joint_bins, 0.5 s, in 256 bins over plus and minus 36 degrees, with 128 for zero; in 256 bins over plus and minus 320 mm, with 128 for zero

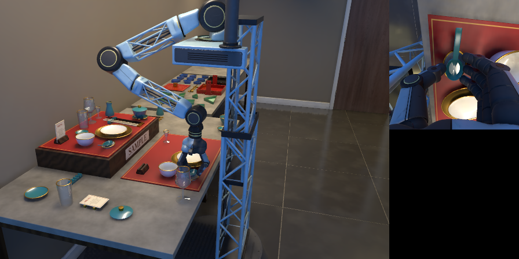R joints -17 110 24 134 24 -70 -3, 90 181 47, 4 1 -100, 100 3 4, 37, tips 0 -30 176, 30 25 177, 0 30 179, -30 26 178. Torso joints 900. Base. Camera -301 1575 826, 25 -90 -37, -96 -27 2

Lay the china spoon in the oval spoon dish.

122 127 126 126 126 132 134 37 128 128 128 128 128 128 128 129 128 128 128 128 128 128 128 128
